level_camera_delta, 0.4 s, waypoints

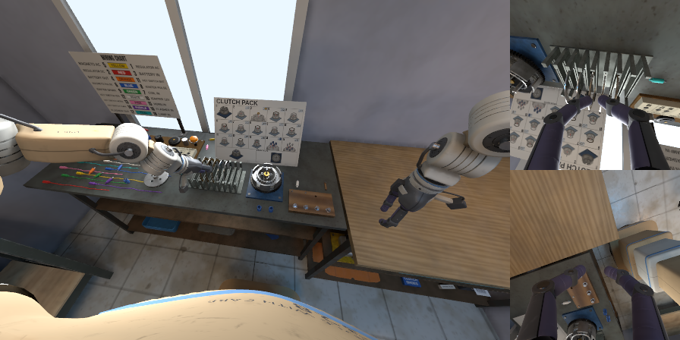R 367 448 218, 0 100 0, -51 0 -86, 27, tips 0 -22 146, 0 22 146. L -198 509 433, 22 82 53, -97 20 10, 8, tips 0 13 146, 0 -12 146. Base. Head 8 49. Camera 1440, 0 76 65, 100 0 0

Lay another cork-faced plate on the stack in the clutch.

R500500500500500500501t500501500i500500500 L468495522496505523500t500500500i500501500 B500500500 E499500
